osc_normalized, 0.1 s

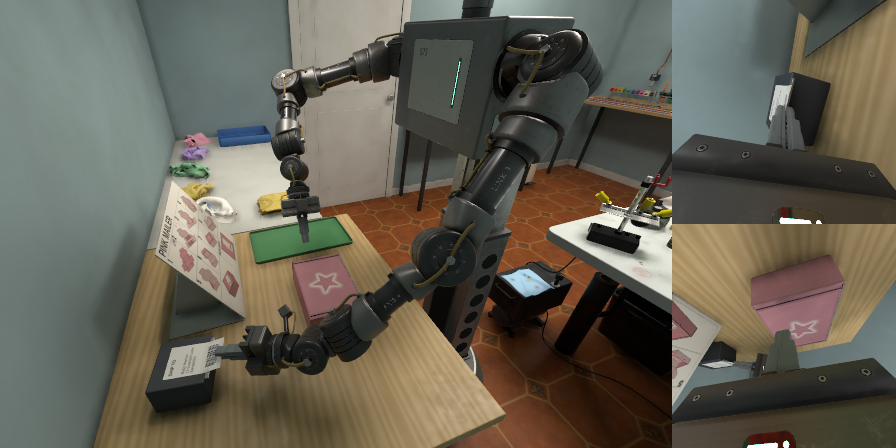R 470 -54 150, 5 57 -82, -100 8 0, 0. L 731 209 84, 86 -45 -23, -24 4 -97, 0. Base. Camera 645 684 667, -29 -80 -53, -94 35 0

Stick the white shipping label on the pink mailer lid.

[0.000, 0.000, 0.000, 0.000, 0.000, 0.000, 0.99, -0.018, 0.000, 0.050, 0.000, 0.000, 0.000, 0.96, 0.000, 0.000, 0.000]
